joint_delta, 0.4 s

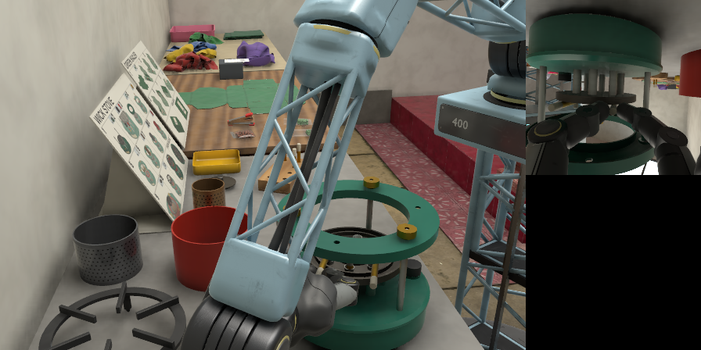R joints -12 65 6 80 -24 106 81, 591 55 118, -76 -57 -32, 60 -80 0, 7, tips 0 -17 176, 30 124 157, 0 14 178, -30 125 157. Torso joints 506. Base. Camera 966 553 540, -46 -79 -39, -86 51 -3

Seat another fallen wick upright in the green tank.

R500500500500500500500493t500508496i500489508m500486493r500488510 B500500500
